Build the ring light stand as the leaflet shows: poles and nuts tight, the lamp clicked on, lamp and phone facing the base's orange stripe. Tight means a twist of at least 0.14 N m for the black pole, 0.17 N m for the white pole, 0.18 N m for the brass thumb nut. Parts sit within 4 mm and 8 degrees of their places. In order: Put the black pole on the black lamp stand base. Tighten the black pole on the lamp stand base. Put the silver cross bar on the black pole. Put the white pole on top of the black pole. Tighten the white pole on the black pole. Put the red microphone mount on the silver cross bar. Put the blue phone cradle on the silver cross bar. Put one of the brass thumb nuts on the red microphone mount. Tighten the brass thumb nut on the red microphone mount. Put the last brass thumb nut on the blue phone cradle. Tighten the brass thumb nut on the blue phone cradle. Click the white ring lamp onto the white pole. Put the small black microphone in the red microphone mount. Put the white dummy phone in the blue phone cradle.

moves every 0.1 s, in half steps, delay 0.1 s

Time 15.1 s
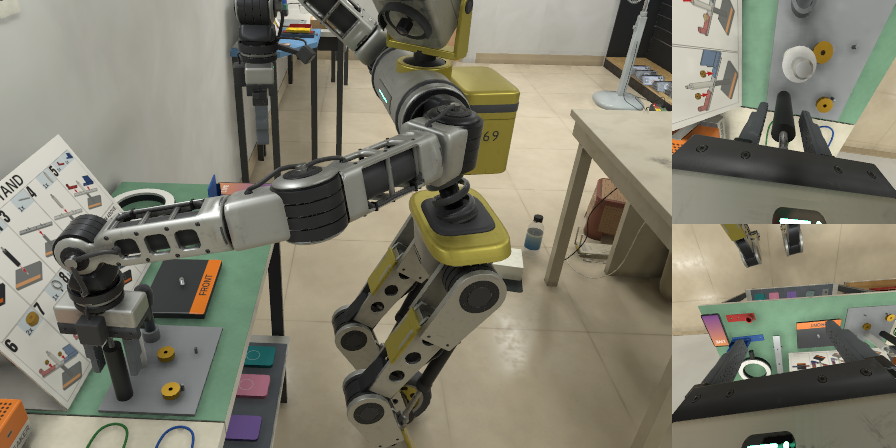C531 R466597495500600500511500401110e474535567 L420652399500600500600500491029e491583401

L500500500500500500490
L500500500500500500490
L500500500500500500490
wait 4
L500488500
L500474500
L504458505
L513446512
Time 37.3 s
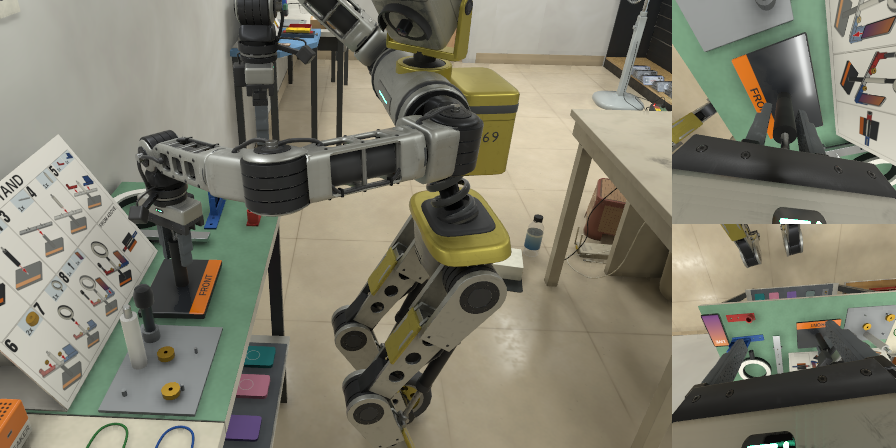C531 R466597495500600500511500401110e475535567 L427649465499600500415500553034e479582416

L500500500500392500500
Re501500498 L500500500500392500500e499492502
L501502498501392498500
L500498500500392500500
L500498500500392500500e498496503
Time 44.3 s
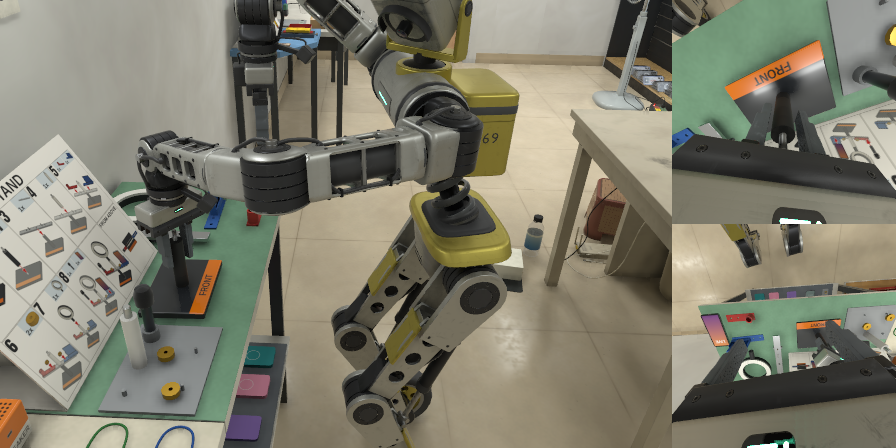C531 R466597495500600500511500401110e475536567 L427650464500600499446499416034e479582416

L500500500500398500500
L500500500500406500500e499494502
Re503504500 L500500500500442500500
L500500500502480501500e500496500
hold
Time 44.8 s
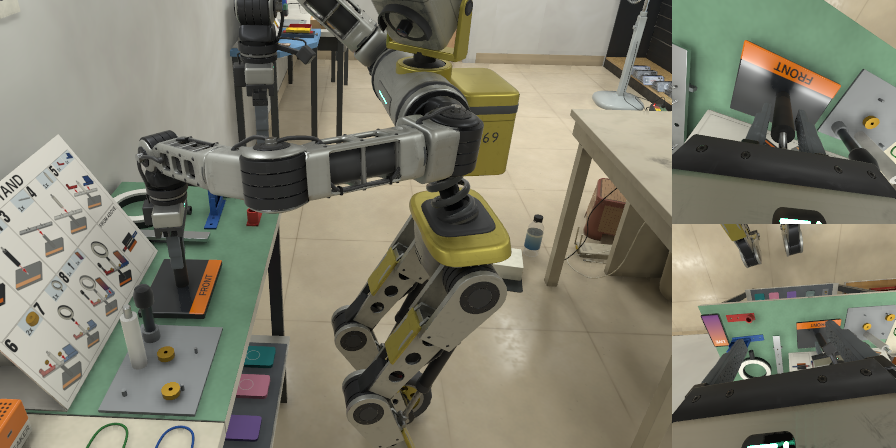C531 R466597495500600500511500401110e475536567 L427650465500600499517499401034e479582417

L498498499500500500500
hold
hold
L500500500500546500466
L500500500500592500500
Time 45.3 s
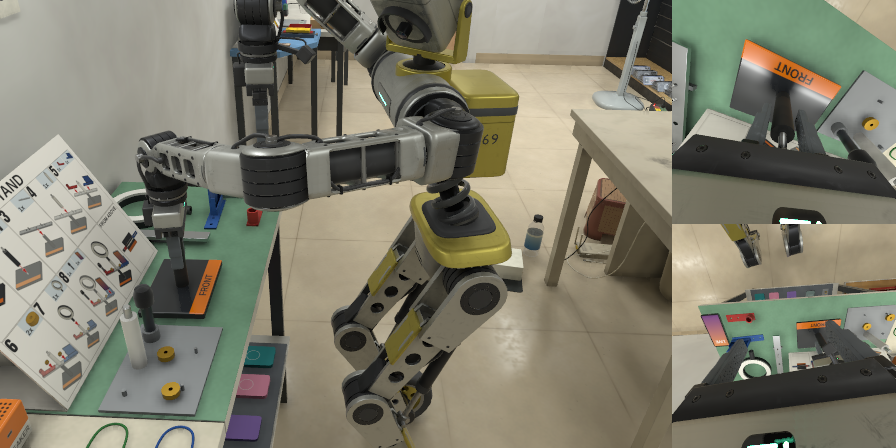C531 R466597495500600500511500401110e475536567 L427650464500600499513499401032e479581417

L501500498500608500500
L501500498500608500500e501498498
L501500498500608500500
L501500498500610500500
L501500498500610500500
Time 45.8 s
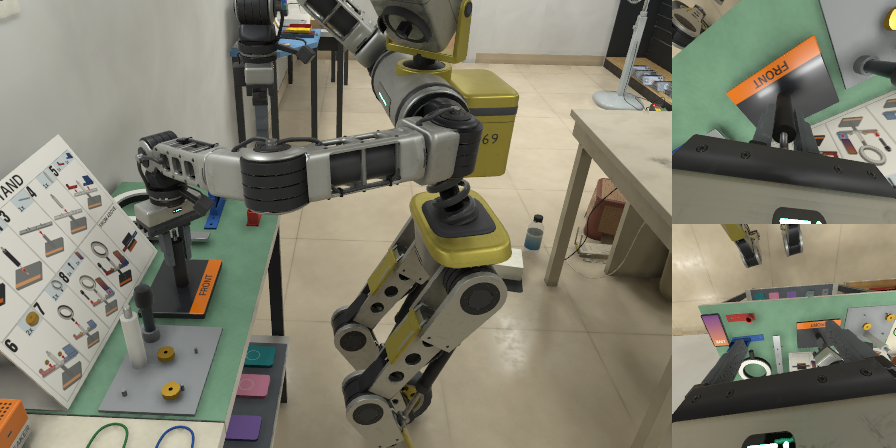C531 R466597495500600500511500401110e475536567 L427650465500600500422500437024e479582416

L501500498500610500500e501500498
L501500498500610500500
L501500498500608500500
L501500498500608500500e501502498
L501500498500610500500
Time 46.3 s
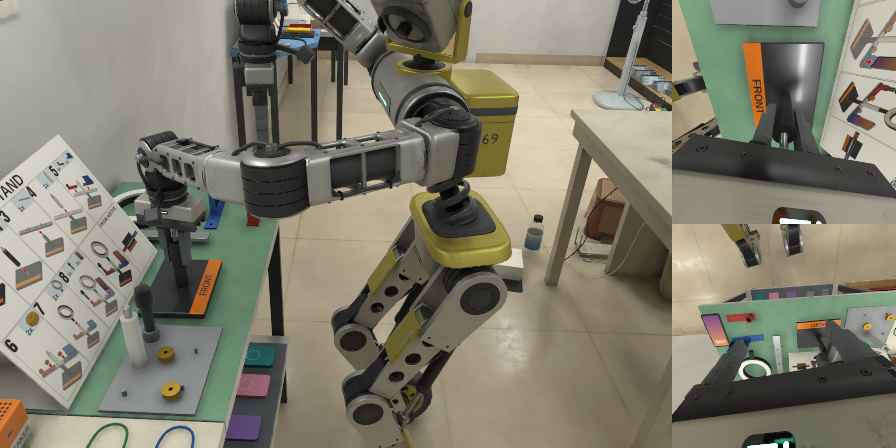C531 R466597495500600500511500401110e475536567 L427650465500600500406500535024e479584416

L501500498500610500500e500498500
L501500498500608500500
L501500498500608500500
L501500498500610500500
L503500500500614500500e502500497
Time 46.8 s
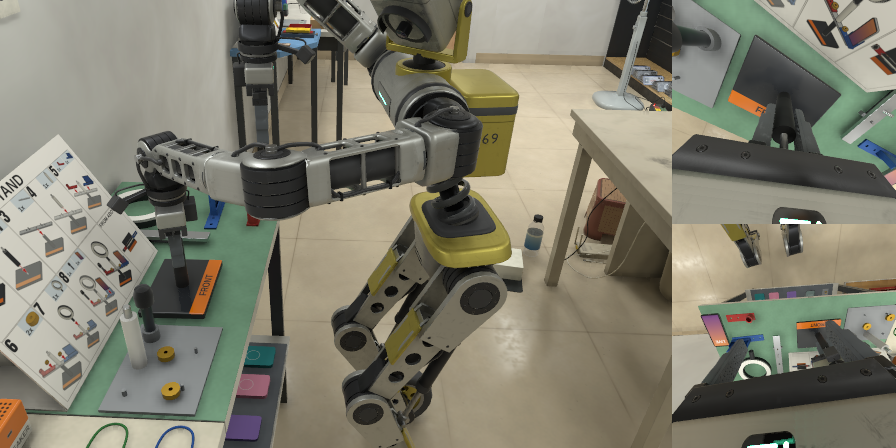C531 R466597495500600500511500401110e475536567 L427650465501600500480500598025e479584416

L503500500502606501500
L501500496502568501500
hold
hold
hold
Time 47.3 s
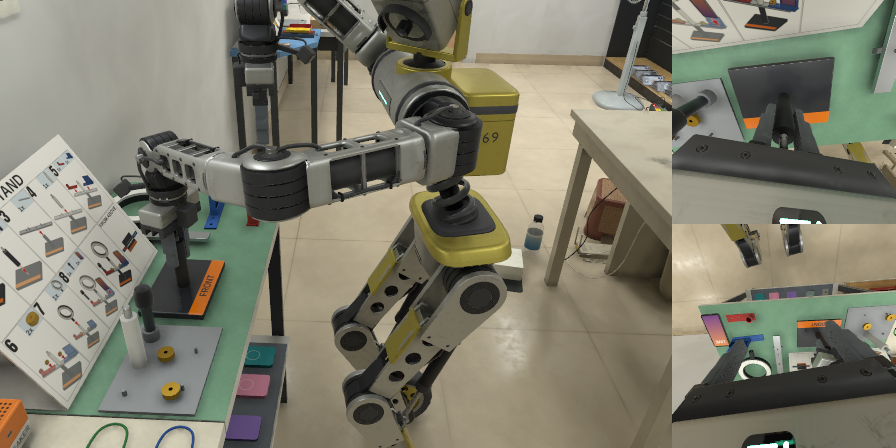C531 R466597495500600500511500401110e475536567 L427650465500600500539500592024e479585416

L500494497
L501490498
L504486505
L507482515
L510482527
L513482537
Re500502500 L510484540e491486516
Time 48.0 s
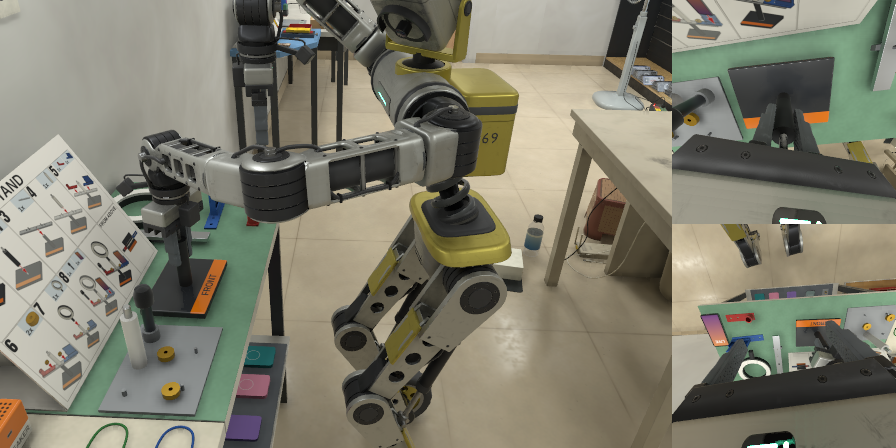C531 R466597495500600500511500401110e475536566 L428650466500600500539500592024e479585417

L508484536
L507488528
L506492522
L504496515
L500498510
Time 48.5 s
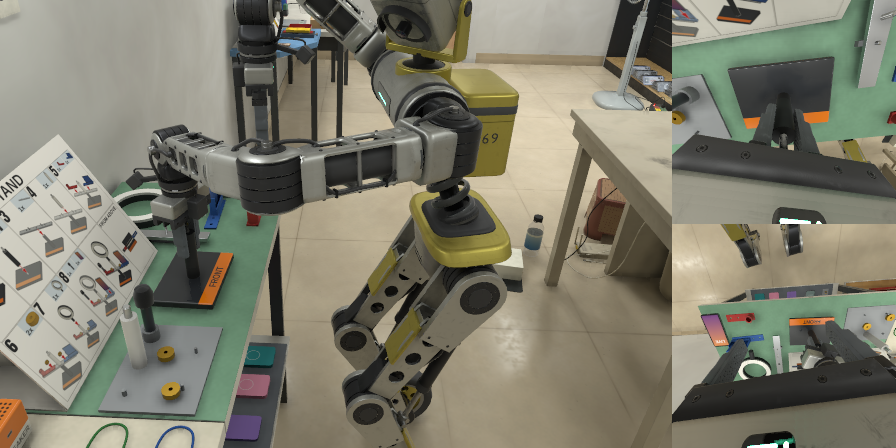C531 R466597495500600500511500401110e475536567 L430650472500600500540500592024e478584419

L500500510
hold
hold
L500500500500500500500
hold
hold
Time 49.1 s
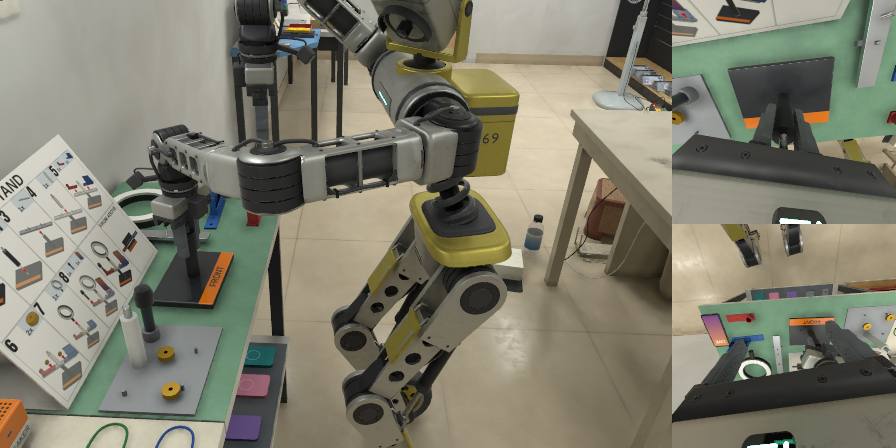C531 R466597495500600500511500401110e475536567 L430650472500600500540500592024e478584419

hold
L500500500
hold
hold
hold
L500500500500500500526
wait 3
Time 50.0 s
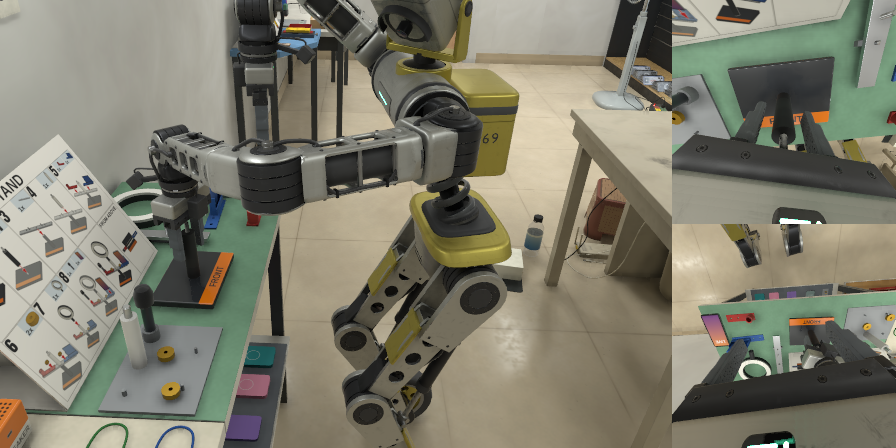C531 R466597495500600500511500401110e475536567 L430650472500600500540500592050e478584419

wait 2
R495506511500506500500 L499490504
R487516525500514500500 L501476508
R476528547500528500500 L501456508
R467540565500540500500 L499444504
R463546574500546500500e502512561 L496438505
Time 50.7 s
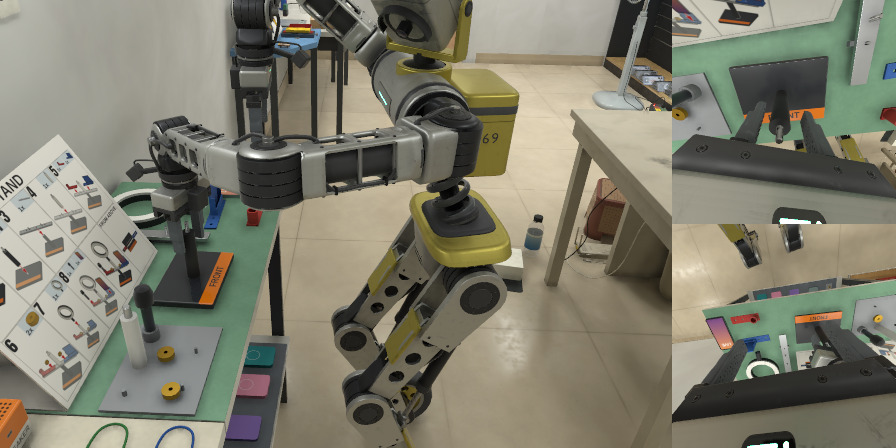C531 R463601501500600500500500400110e474537572 L431645474500600500540500592050e478582420

R462546576500546500460e506510559 L492444514
R460544575500544500460e507514558 L482462534502498501500
R460544575500544500460e507518555 L473486554500496503489
R462546576500546500470e508518550 L460508568501492506500
R462546576500546500500 L453524574501488508500
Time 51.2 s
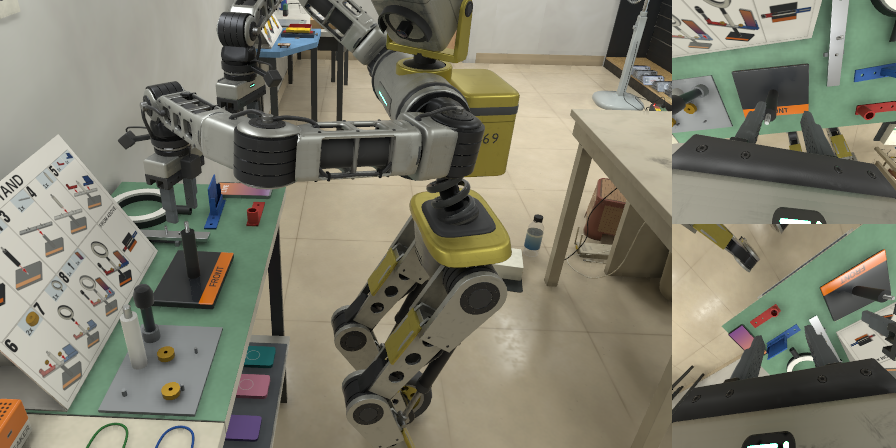C531 R452613521500600500458500409055e475541588 L427633481499600501538500592050e475577426

R460546578500546500500 L448536574501484513500
R458548581502548501500e504542555 L443544570503478517500
R459548579502548501500e502556558 L441548566504476518500
R460548578500546500500e504556552 L442550559504476518500
R460546575500544500500e506558549 L446552547504476518500
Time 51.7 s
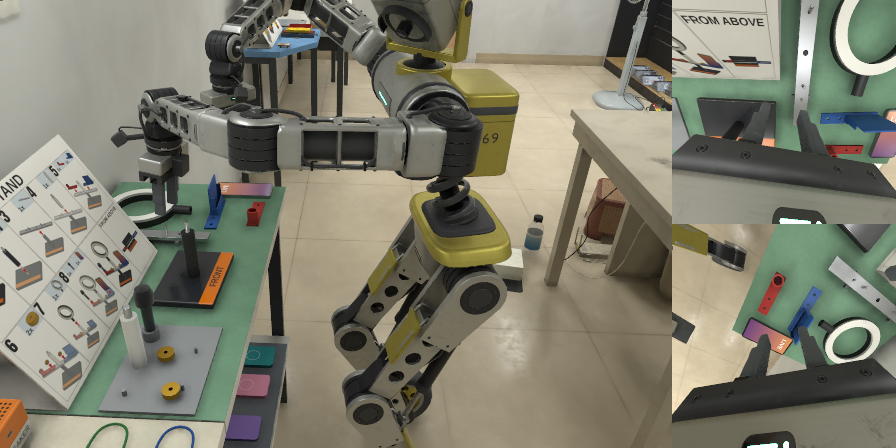C531 R441626543500600500422500437040e477551603 L412642500488599501522502598039e470583448

R461546573502544501500e508554543 L449550532504478518500
R461546573502546501500e510552537 L463540517504484515500
R463544574500546500500 L478526506503490510500
R463544574500544500500 L489512502
R465540568502540501500
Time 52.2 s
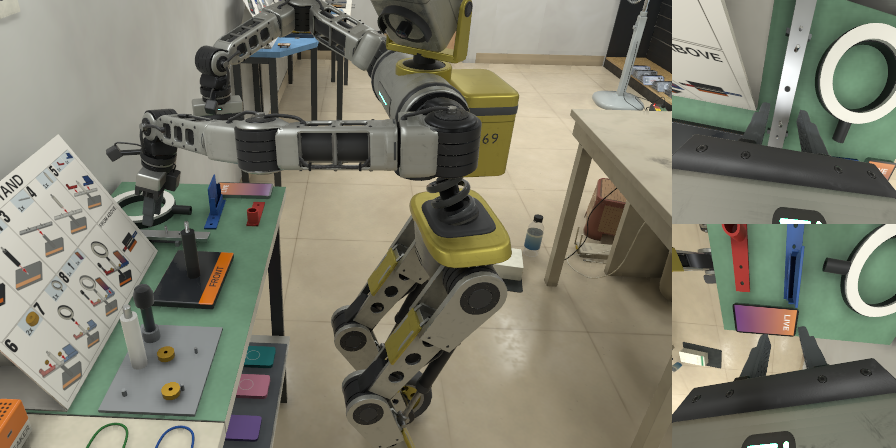C531 R432638562500600500404500472040e479566614 L402653508475597501506500600039e470590462

R474530548502530501500e503528512
R484518528500518500500e503524510
R493508512
hold
hold
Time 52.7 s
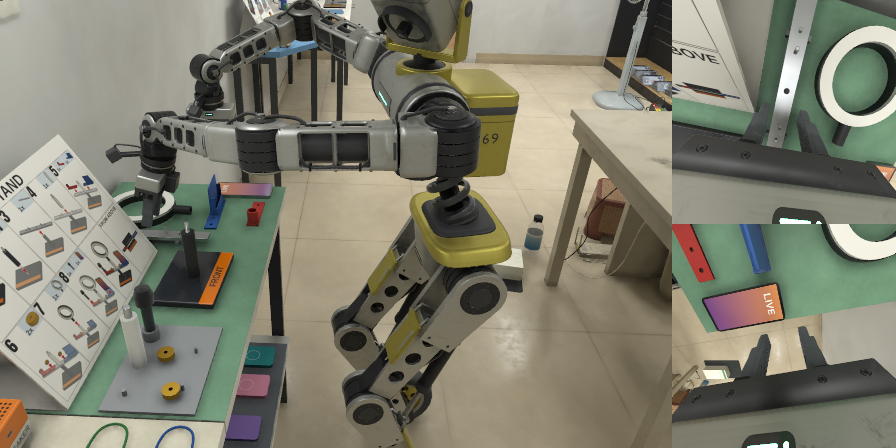C531 R425646575501600500400501500040e480571617 L401654508474597501505500600039e470590462

hold
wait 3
L500512500
L500524500
L499538502
L499546502
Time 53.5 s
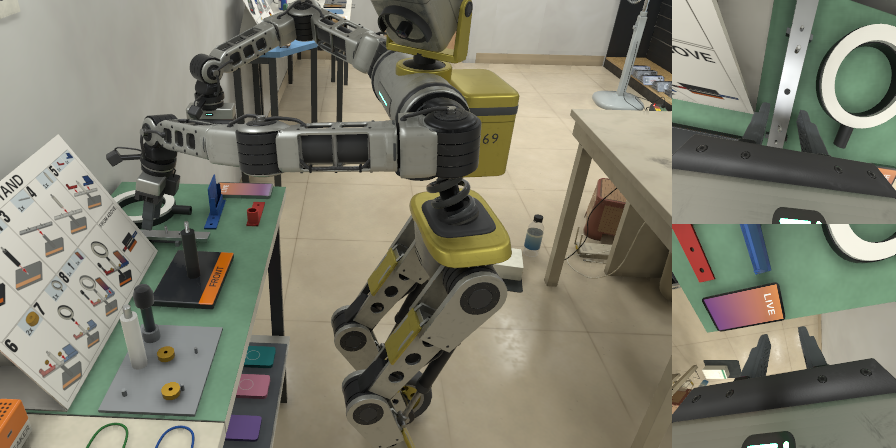C531 R425646575500600500400500499040e480571617 L401656508474597501505500600039e470592463

L500540500
L500528500
L500514500
L500506500
hold
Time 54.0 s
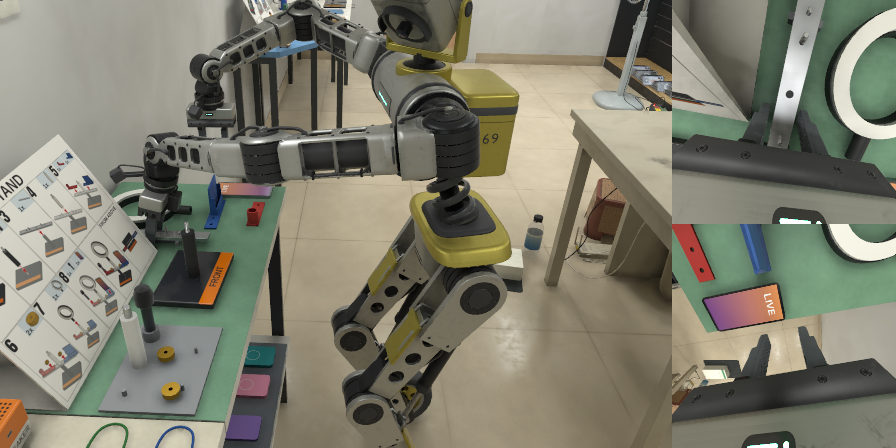C531 R425646575500600500400500499040e480571617 L401665508474597501505500600039e471597466

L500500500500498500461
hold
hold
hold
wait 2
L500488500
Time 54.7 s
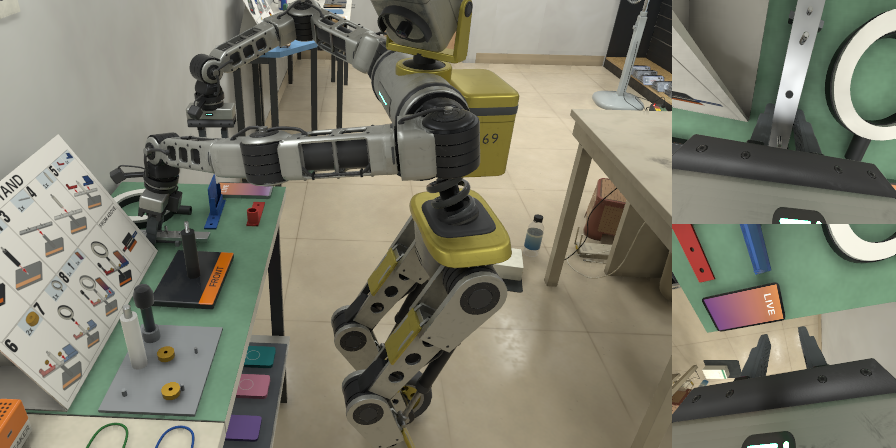C531 R425646575500600500400500499040e480571617 L401665508474597501504500600027e471597466

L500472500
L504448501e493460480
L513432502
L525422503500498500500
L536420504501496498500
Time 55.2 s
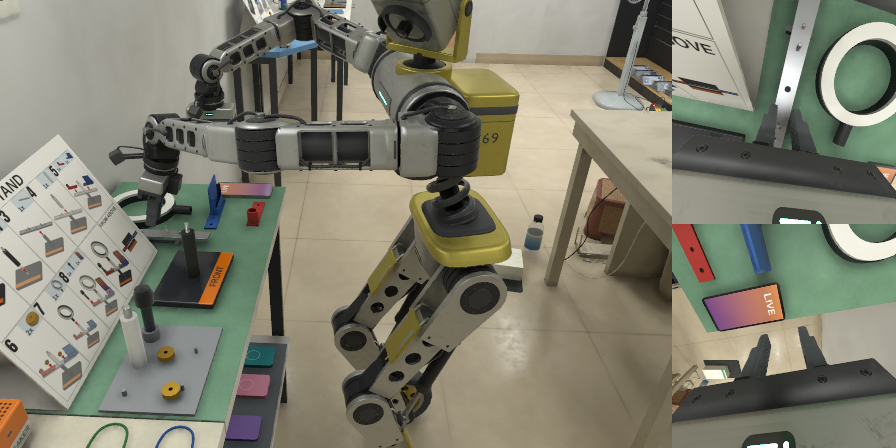C531 R425646575500600500400500499040e480571617 L403653509474597501504500600004e470590462

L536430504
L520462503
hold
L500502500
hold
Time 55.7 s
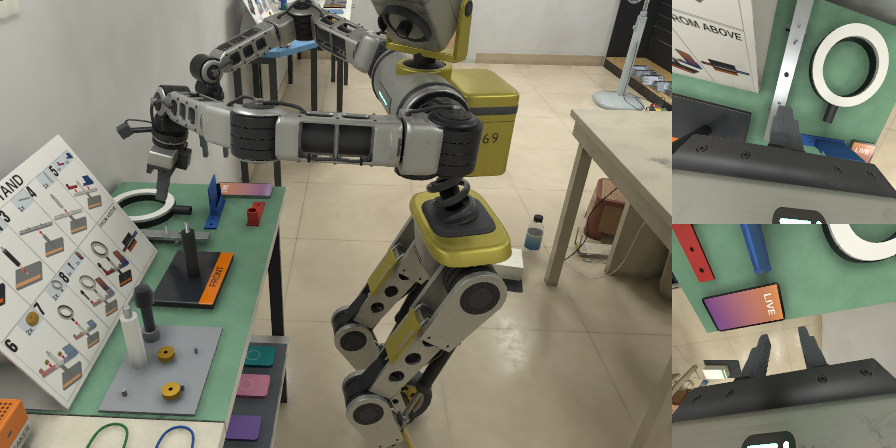C531 R425646575500600500400500499040e480571617 L408642509474597501502500600000e469582455

L500500500
L496508499
L488520499500502500539
L478536499
L468552496499504502500
L470550497499504502500
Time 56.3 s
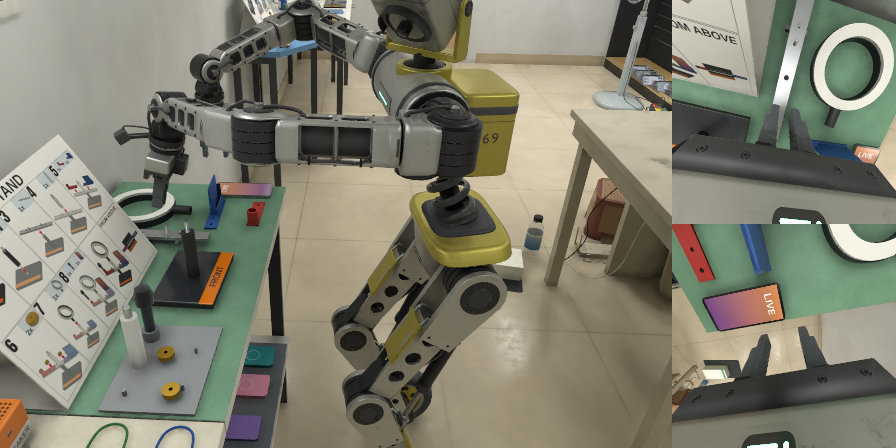C531 R425646575500600500400500499040e480571617 L406646509475597501503500600031e469585457

L480536497499504502500
L488518499
hold
hold
hold
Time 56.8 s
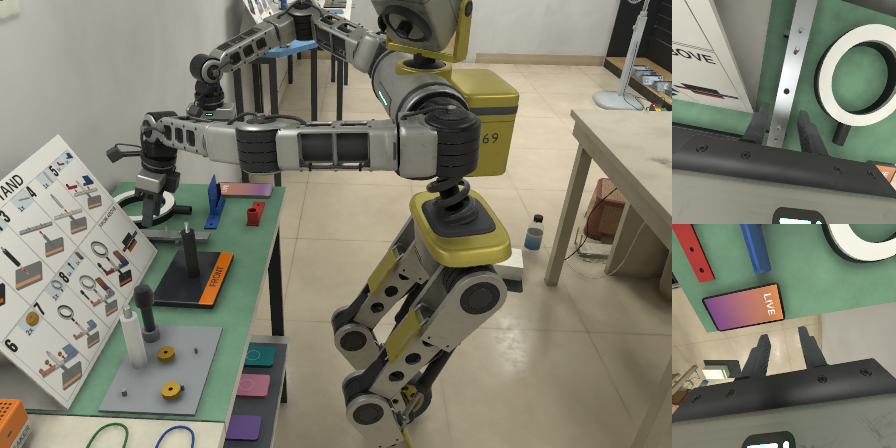C531 R425646575500600500400500499040e480571617 L401654509474597501506500600039e470590463

hold
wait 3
L500512500
L500524500
L500538500501500498500
L500546500
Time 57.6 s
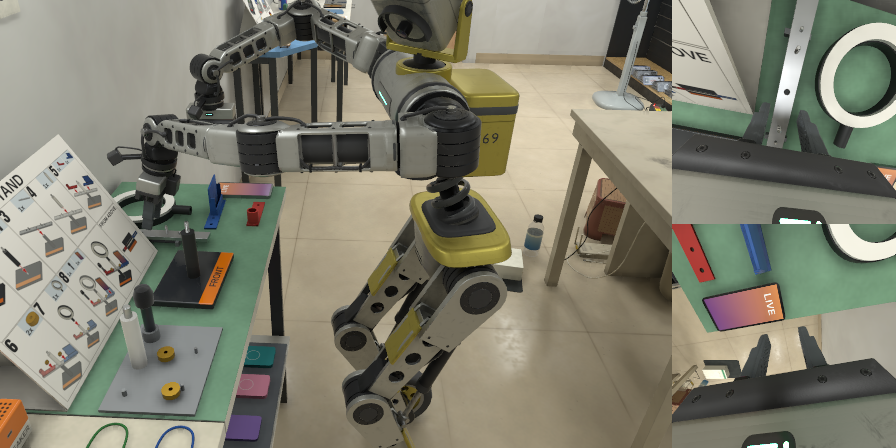C531 R425646575500600500400500499040e480571617 L401656509474596501506500600039e470592463

L499540502
L499526502
L500514500
hold
hold
